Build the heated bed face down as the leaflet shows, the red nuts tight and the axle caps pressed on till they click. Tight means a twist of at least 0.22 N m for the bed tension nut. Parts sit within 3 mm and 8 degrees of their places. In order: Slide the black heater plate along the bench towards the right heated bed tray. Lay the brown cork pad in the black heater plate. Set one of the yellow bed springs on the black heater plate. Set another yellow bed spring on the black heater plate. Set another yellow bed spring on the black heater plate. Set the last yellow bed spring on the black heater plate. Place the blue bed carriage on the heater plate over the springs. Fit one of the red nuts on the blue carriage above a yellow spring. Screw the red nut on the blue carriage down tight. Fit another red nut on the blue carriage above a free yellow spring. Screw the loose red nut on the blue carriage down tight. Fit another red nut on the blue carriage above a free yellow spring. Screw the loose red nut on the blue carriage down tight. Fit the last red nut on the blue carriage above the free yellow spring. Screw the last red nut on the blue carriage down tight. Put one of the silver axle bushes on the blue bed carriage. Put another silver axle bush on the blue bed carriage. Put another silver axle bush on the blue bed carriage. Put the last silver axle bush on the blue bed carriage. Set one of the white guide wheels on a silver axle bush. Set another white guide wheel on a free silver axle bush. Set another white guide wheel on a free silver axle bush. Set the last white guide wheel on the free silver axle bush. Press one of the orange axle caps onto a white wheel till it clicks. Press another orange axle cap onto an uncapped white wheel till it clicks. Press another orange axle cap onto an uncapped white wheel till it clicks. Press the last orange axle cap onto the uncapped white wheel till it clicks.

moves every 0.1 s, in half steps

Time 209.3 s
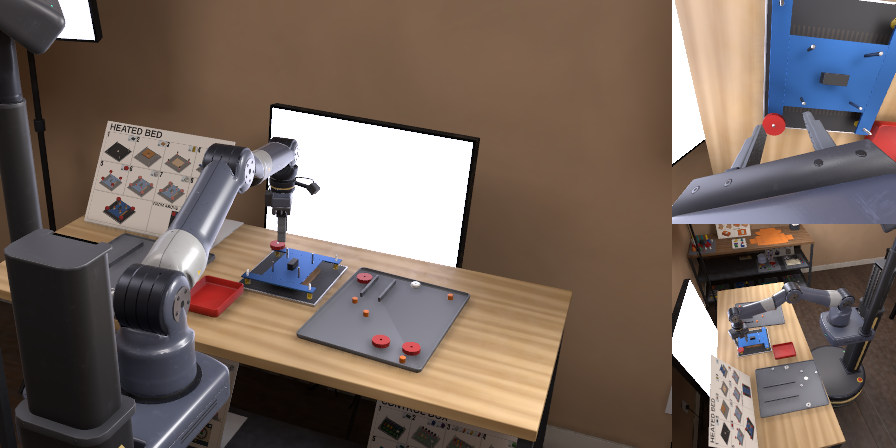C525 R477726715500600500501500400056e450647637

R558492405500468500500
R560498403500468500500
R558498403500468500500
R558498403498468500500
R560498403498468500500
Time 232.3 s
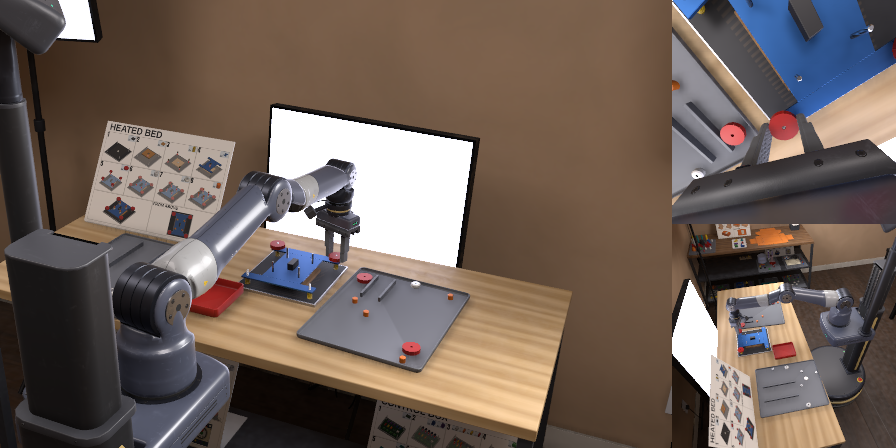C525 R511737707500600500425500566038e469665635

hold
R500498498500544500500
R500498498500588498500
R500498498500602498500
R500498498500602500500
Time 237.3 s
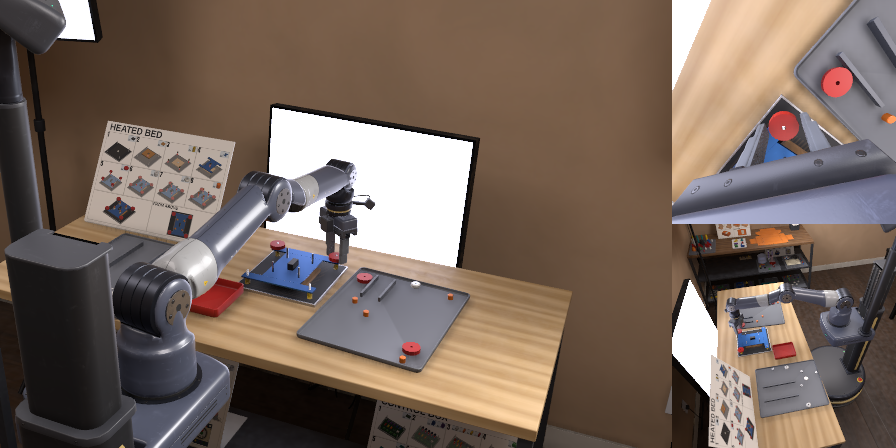C525 R511737706500600500563500422048e469664635

R498498498500392500500
R500498500500390500500
R500498498500390500500
R500500498500390500500
R500498498500392500500
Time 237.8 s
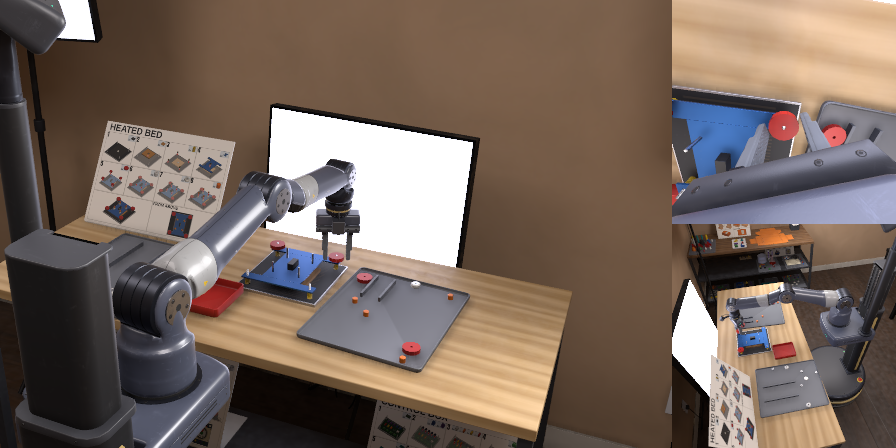C525 R511737707500600500599500514048e469665635

R498498498500392500500
R498498498500390500500
R500498498500392500500
R500498498500390500500
R500498498500390502500
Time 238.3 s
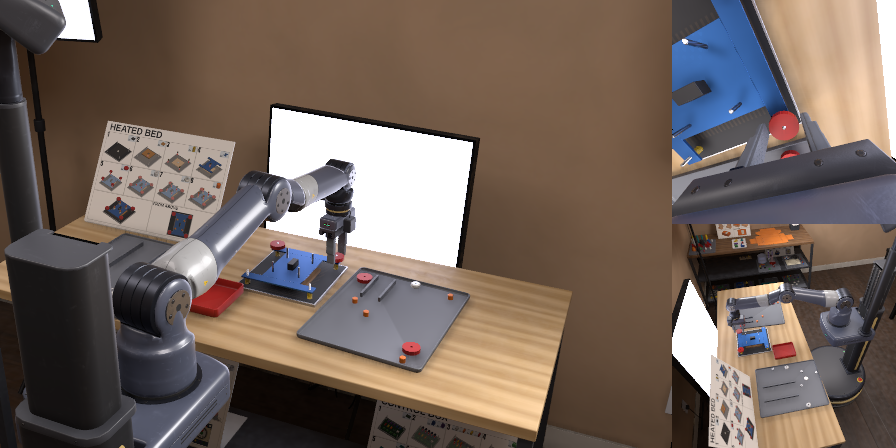C525 R511737707500600500539500592048e469664635

R500498498500392502500
R500500498502392500500
R500498498502390500500
R498498498500390500500
R500498498500396500460
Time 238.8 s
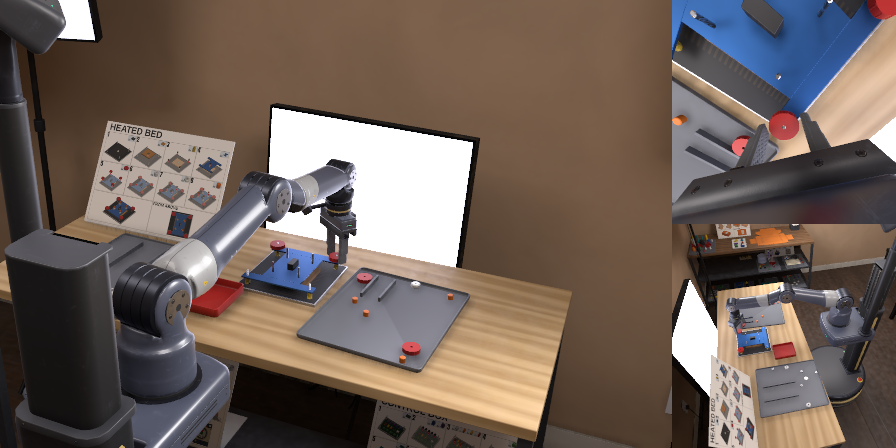C525 R511737707500600500442500581048e469665635

R498498498500432500460
R500498498500472500460
R500498498500490500461
hold
hold
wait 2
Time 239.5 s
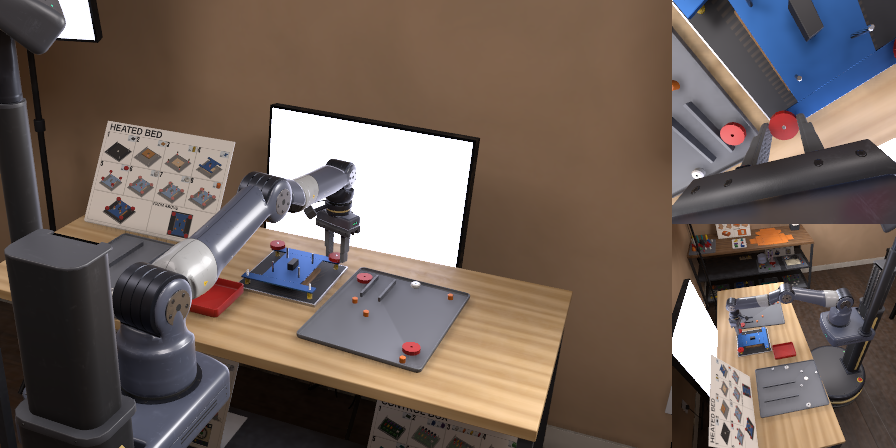C525 R511737707500600500425500566038e469665635

R500498498500544500500
R500498498500588500500
R500498498500602500500
R500498498500604498500
R500498498500604498500
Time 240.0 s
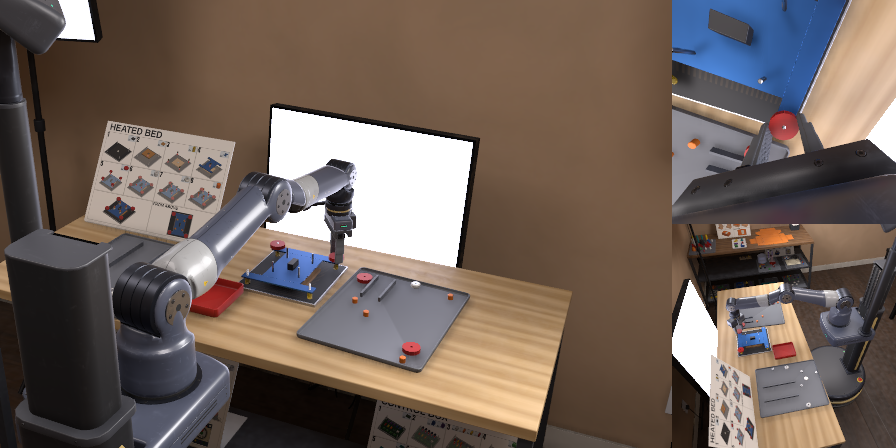C525 R511737707500600500486500599038e469665635

R500498498500604500500
R500498498500604500500
R500498498500604500500
R500498498500604500500
R500498498500604500500
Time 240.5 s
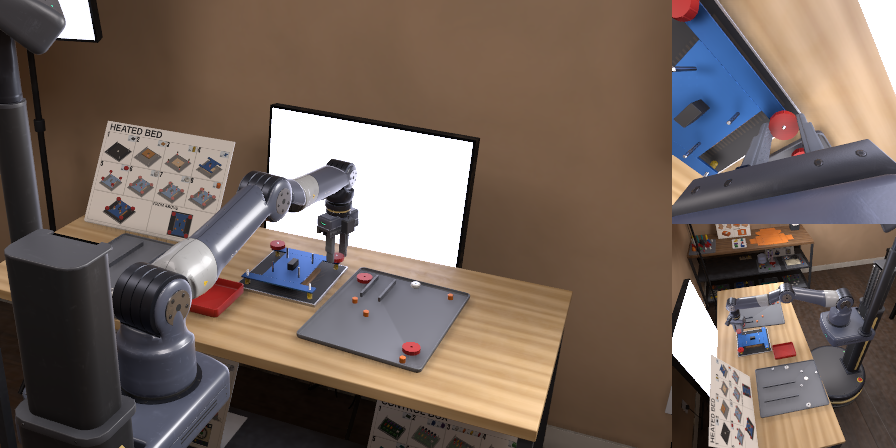C525 R511737707500600500575500567038e469664635

R500498498500604500500
R500498498498604500500
R500498498498604500500
R500498498500602500500
R500498498500602500500
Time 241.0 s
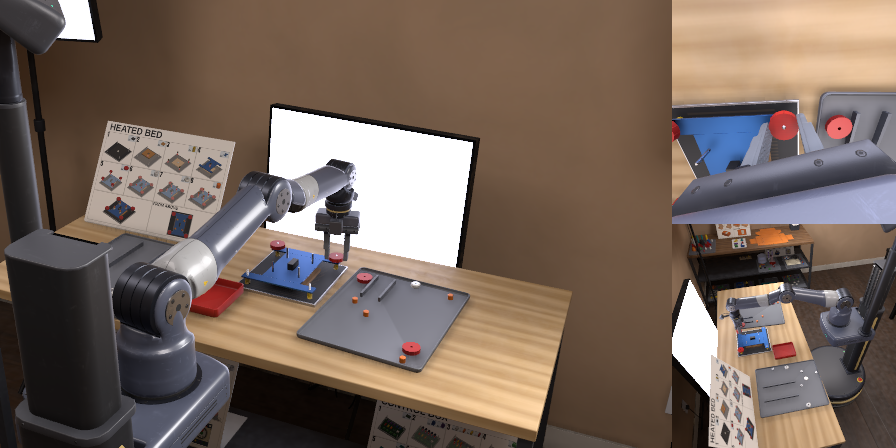C525 R511737707500600500597500475038e469664635

R500498498500604500500
R500498498500604500500
R500498498500604500500
R500498498500606500500
R500498498500604500500
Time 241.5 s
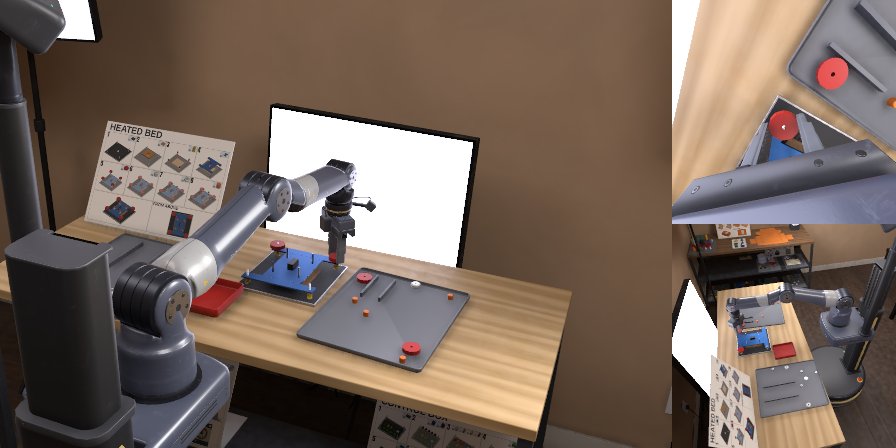C525 R511737707500600500532500405038e469664635

R500498498500602500500
R500498498500602500500
R500498498500604500500
R500498498500606500500
R500498498500604500500
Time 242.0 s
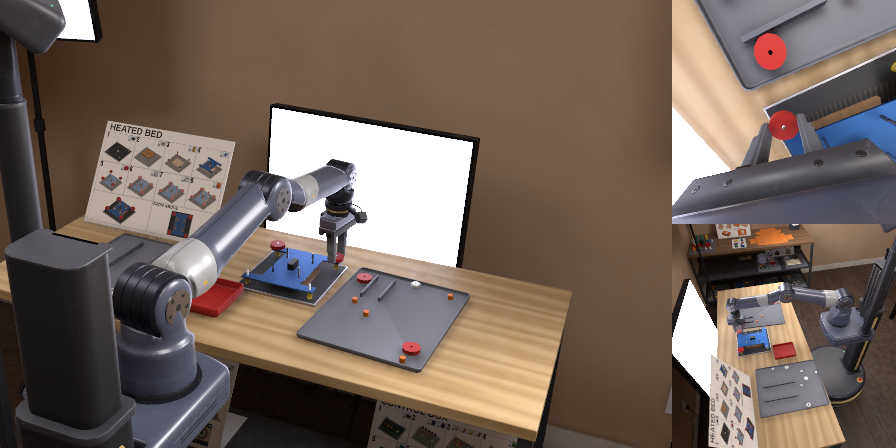C525 R511737707500600500448500415038e469664635

R500498498498602500500
R500498498498604500500
R500498498500606500500
R500498498500602500500
R500498498500596500500
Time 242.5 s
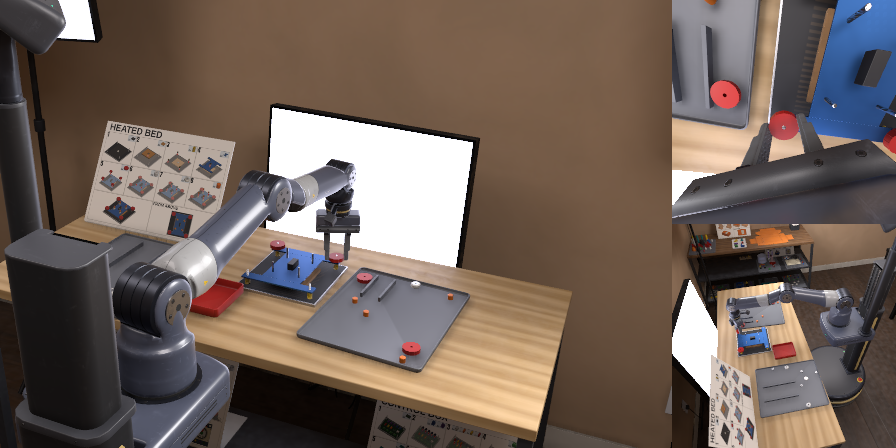C525 R511737707500600500400500496038e469664635

R500498498500560500500
R500498498500522500500
hold
hold
R500498498500490500514
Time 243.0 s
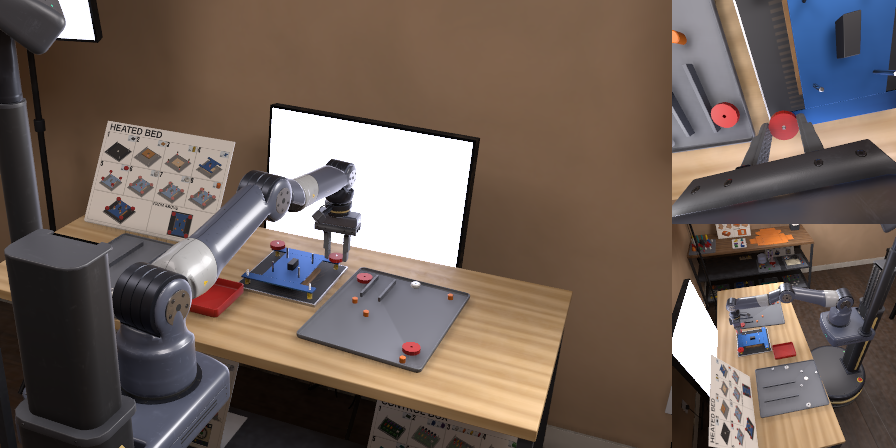C525 R511737707500600500405500532038e469664635

R500498498500476500510
R498500496500442500500
R498498498500408500500
R498498498500394500500
R498500498500392500500
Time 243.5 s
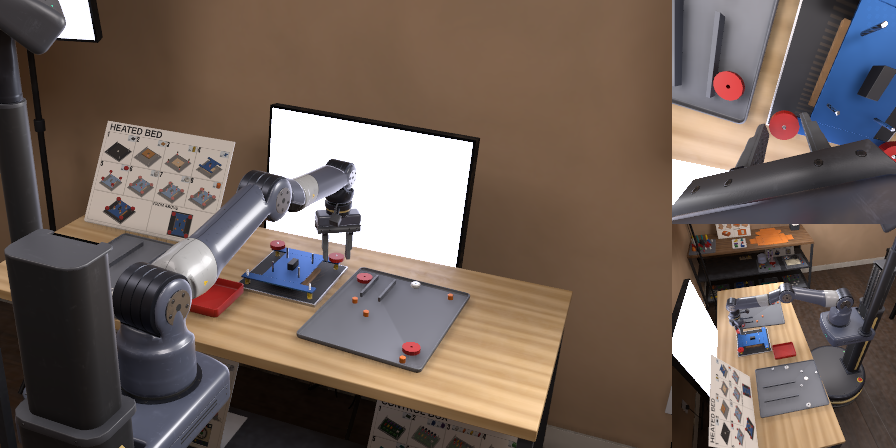C525 R511737707500600500404500471048e469664635

R500498498500390500500
R500498498500390500500
R500498498500390500500
R500498498500392502500
R500498498500392502500
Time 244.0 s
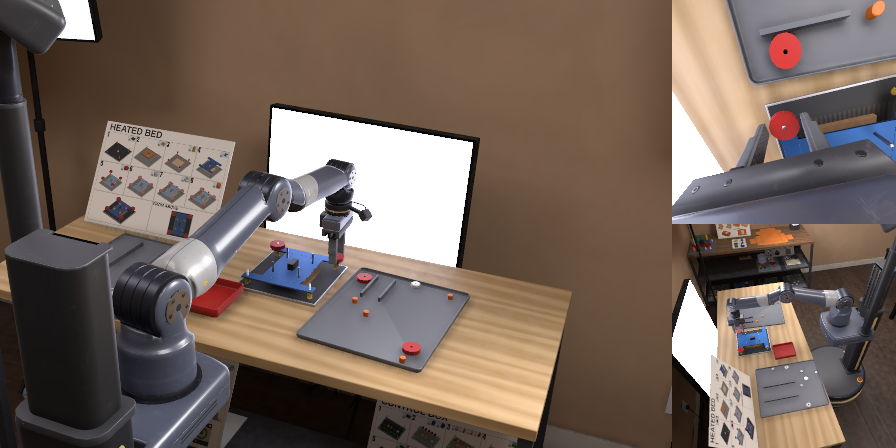C525 R511737707500600500466500406048e469665635

R498500498500392500500
R498498496500390500500
R498498498500390500500
R500498498500390500500
R500498498500392500500
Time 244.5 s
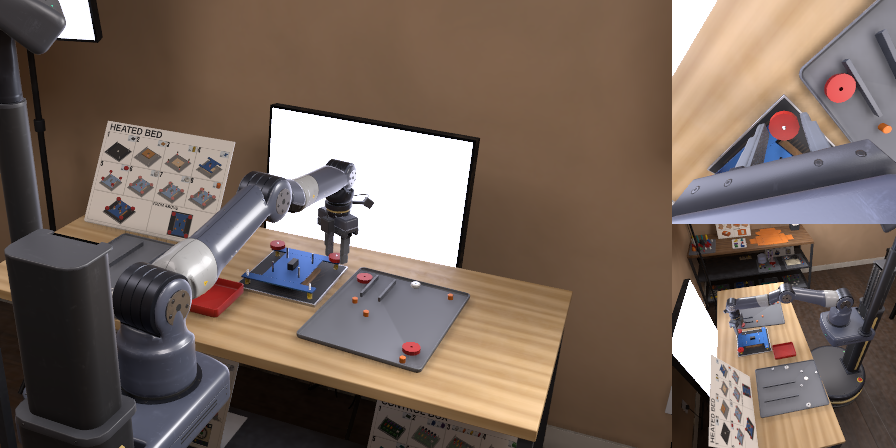C525 R511737707500600500571500430048e469665635

R500498498500392500500
R500498498500392500500
R498498498500390500500
R498498498500390500500
R500498498500392500500
